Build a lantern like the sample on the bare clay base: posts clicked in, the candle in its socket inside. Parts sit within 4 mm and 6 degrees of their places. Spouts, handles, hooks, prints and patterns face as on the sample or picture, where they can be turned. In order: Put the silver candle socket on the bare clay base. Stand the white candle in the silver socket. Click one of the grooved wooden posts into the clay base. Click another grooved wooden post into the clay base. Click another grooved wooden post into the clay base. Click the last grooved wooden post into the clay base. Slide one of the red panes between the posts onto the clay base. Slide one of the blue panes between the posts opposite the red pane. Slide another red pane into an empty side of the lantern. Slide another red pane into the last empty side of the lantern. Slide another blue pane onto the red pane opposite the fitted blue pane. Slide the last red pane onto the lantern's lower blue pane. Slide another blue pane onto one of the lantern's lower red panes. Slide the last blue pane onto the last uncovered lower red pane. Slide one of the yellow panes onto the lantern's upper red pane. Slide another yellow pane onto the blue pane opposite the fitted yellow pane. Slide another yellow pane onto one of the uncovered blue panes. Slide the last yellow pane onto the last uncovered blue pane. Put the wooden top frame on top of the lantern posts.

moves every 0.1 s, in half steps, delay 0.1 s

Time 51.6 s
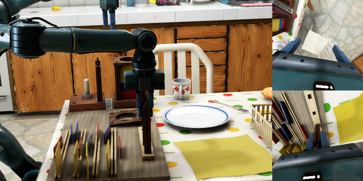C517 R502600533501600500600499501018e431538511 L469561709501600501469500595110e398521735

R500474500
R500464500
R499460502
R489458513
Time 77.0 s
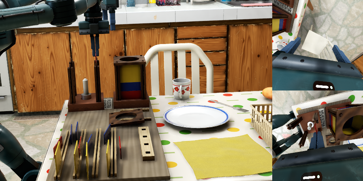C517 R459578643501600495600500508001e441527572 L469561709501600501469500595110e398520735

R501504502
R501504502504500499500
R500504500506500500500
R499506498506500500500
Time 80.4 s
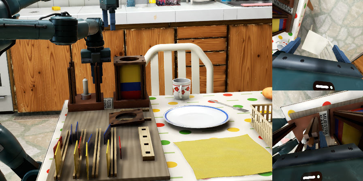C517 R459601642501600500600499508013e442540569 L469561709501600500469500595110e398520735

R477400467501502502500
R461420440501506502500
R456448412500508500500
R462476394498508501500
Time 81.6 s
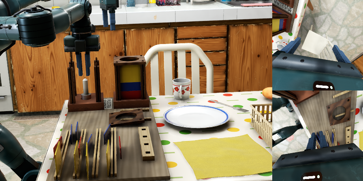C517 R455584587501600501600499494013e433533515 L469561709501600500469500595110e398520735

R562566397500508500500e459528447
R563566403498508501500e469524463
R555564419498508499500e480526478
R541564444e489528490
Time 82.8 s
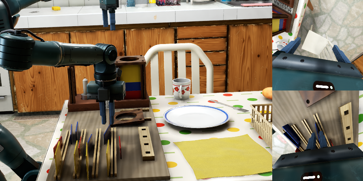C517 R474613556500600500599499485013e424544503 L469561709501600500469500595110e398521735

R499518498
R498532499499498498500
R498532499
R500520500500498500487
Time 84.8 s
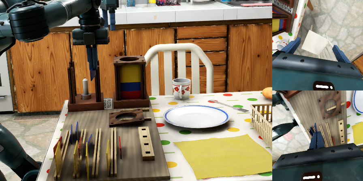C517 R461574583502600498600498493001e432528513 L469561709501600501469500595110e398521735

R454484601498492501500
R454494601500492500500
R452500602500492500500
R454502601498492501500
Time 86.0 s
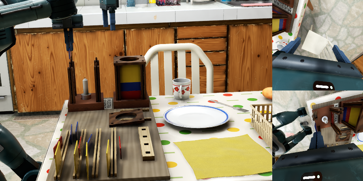C517 R435571640501600495600499509001e442522568 L469561709501600501469500595110e398521735

R500516500
R500510500
hold
hold
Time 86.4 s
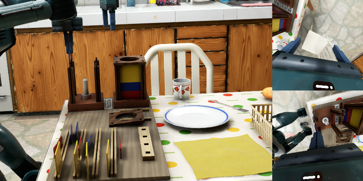C517 R435573641501600496600499509001e442523569 L469561709501600501469500595110e398521735

hold
R502502499
R502506499
R502510499
R500510500
R500508500
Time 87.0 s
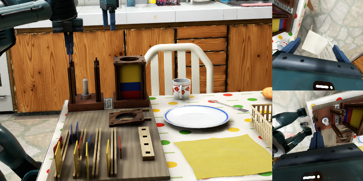C517 R435575641501600496600499509001e442524569 L469561709501600500469500595110e398521735

R500508500
R500508500
R500508500
R500508500
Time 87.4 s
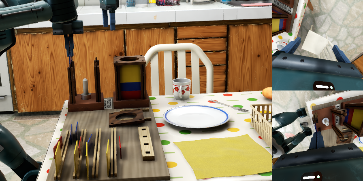C517 R435577641501600496600499509001e442525569 L469561709501600500469500595110e398521735

R500508500
R501508502
hold
R499504502502500501500
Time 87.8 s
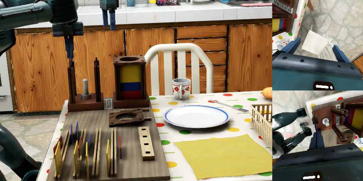C517 R435578641501600496600499509001e442526569 L469561709501600501469500595110e398521735

R499504502506500500500
R500506500508500500500
R500506500506500500500
R500506500
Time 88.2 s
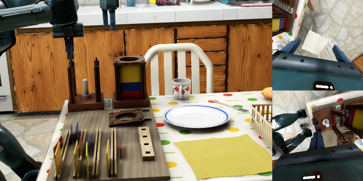C517 R435579641501600499600499509001e442527567 L469561708501600501469500595110e398521735

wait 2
R500500500
hold
R500508500
R500522500
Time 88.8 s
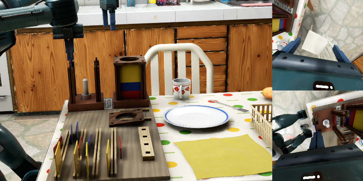C517 R435580641501600500600499509001e443527566 L469561709501600501469500595110e398521735

R500542500
R500560500502500501500
R500572500
R499574502
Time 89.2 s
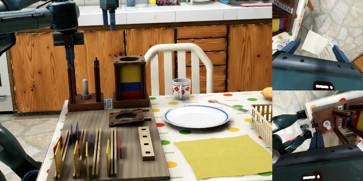C517 R435588641501600501600499508001e443531566 L469561709501600501469500595110e398521735

R499574502
R499574502
R500566500
R500552500
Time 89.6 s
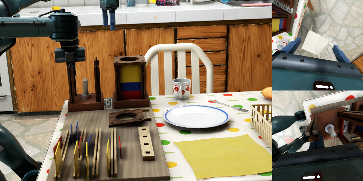C517 R435604641500600501600500509001e443540567 L469561709501600501469500595110e398521735

R500532500
R500516500
R500506500
hold
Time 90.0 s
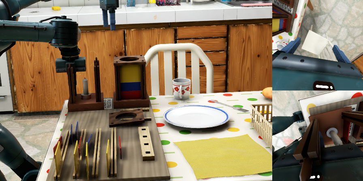C517 R435612641500600501600500509001e443544567 L469561709501600501469500595110e398521735

hold
R500500500500500500512
R500496500
R500478500
R500456500
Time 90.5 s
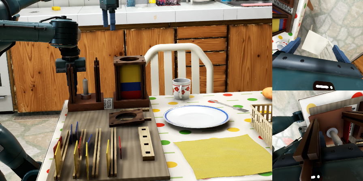C517 R435612641500600501600499509013e443544567 L469561709501600501469500595110e398521735

R500426500
R503402497
R518388483
R534390464
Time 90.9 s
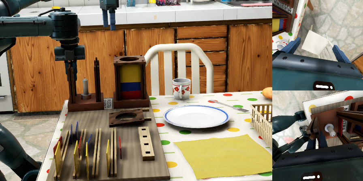C517 R436597641501600501600499508013e443536566 L469561709501600500469500595110e398521735

R552410437
R564438415
R571468401
R567490393
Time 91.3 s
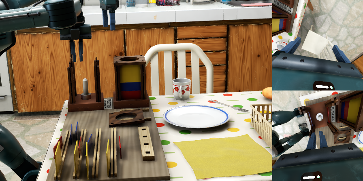C517 R446578629501600501600499509013e444527553 L469561709501600500469500595110e398521735

R562500390500502500500
R557502388e477498405
R553502387e472498408
R550502385498500501500
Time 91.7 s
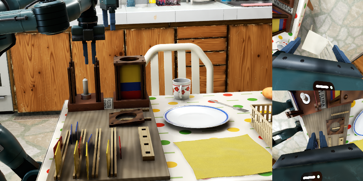C517 R459577605501600501600499508013e440527532 L469561709501600500469500595110e398521735

R548510384
R544520383
R541538382
R539556380
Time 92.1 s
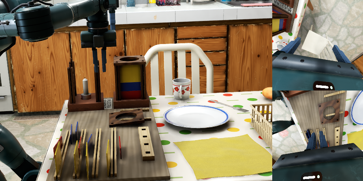C517 R469579580500600501600500508013e433529514 L469561709501600500469500595110e398521735

R539566380
R537568381
R532568380
R531568382
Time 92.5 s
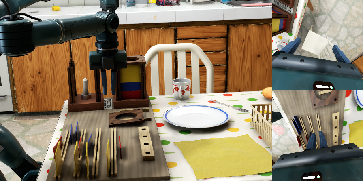C517 R477592555500600500600500508013e424536502 L469561709501600500469500595110e398521735

R527568398e475516478
R521566422
R511556456
R503546481
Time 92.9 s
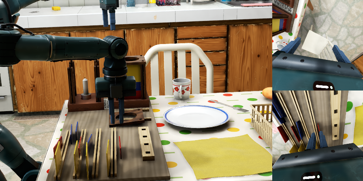C517 R482606533500600500600500508013e418540496 L469561708501600501469500595110e398520735

R501528496
R500514500
hold
hold
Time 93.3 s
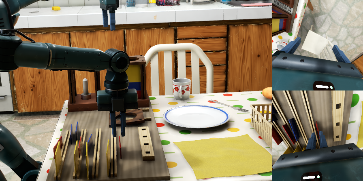C517 R483613530500600500600500508013e418543496 L469561709501600501469500595110e398520735

hold
hold
R502516501499502498500
R502532501
R502534499
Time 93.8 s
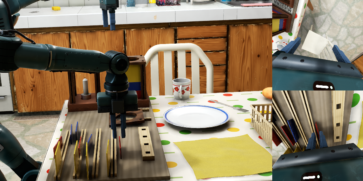C517 R483615531501600500600499507013e418543497 L469561709501600500469500595110e398520735

R502520499500502500487
R500510500
hold
hold
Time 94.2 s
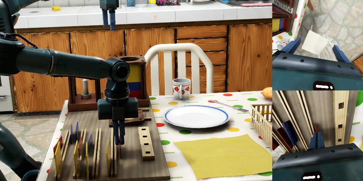C517 R483619530501600500600499506002e418545497 L469561709501600501469500595110e398520735

R500496500
R500482500
R500464500
R500446500
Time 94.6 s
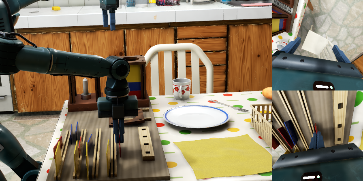C517 R483617531501600500600499506001e418545497 L469561709501600501469500595110e398520735

R500436500
R501430502500498500500
R498430507500496500500
R489430528498486501500
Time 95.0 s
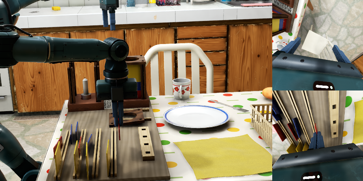C517 R483603531501600500600499507001e417540496 L469561709501600501469500595110e398520735

R479430553498476501500
R468430583498462501500
R461432601498452501500e523468523
R457432613498446501500
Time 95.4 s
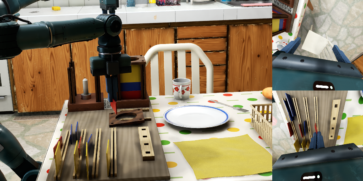C517 R478588544502600499596499528001e419535497 L469561709501600501469500595110e398520735

R456432615498446501500
R456434615500446500500
R455442613500446500500
R456462615500446500500
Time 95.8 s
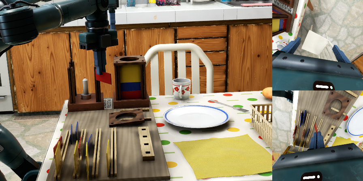C517 R469574568503600498578499563001e426529505 L469561709501600501469500595110e398521735

R456486615498446501500
R455498613498446499500e541484578
R456500615499446498500
R456500615500446500500
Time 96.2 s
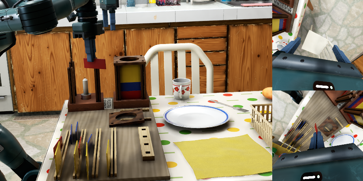C517 R459571593505600498547500588001e436525520 L469561709501600501469500595110e398521735

R456502615500446500500
R457502611502446499500
R459500604501450498500
R468500581501462498500
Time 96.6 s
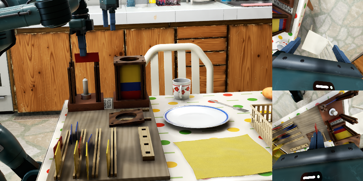C517 R450571617505600500509500600001e442524541 L469561709501600501469500595110e398521735

R477502556500474500500
R491508527500486500500
R498514509
R500514500502500499500
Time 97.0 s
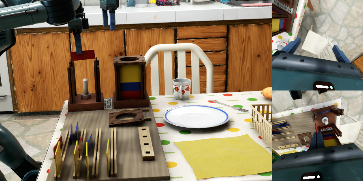C517 R446572627506600500492500600001e443524553 L469561709501600501469500595110e398521735

R500512500
hold
hold
hold
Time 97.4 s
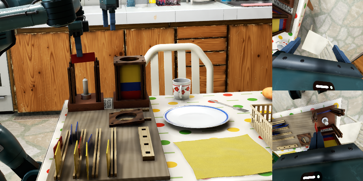C517 R446574628506600501492500600001e443525552 L469561709501600500469500595110e398521735

R499502498
R497506497
R497508495
R497510497501500502500
R499512498
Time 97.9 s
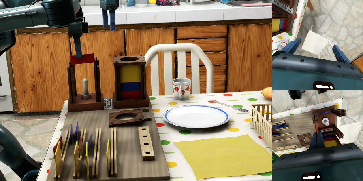C517 R446575627506600501492499600001e443526552 L469561709501600500469500595110e398521735

R500512500
R500510500
R500508500
R500508500
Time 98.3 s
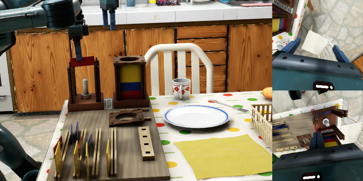C517 R446577627506600501492499600001e444527551 L469561709501600500469500595110e398521735

R498506501
R496504499501500502500
R498504501499500504500
R500504500500500506500
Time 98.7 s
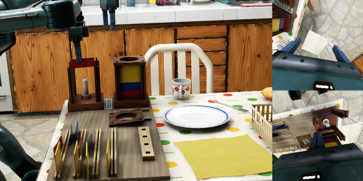C517 R446579627505600501492499600001e444528551 L469561709501600500469500595110e398521735

R500506500500500506500
R500506500500500506500
R500504500
R500502500
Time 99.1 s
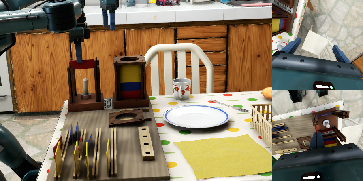C517 R446580627500600501492499600001e444529551 L469561709501600501469500595110e398521735

hold
hold
R500514500
R500532500
R500554500
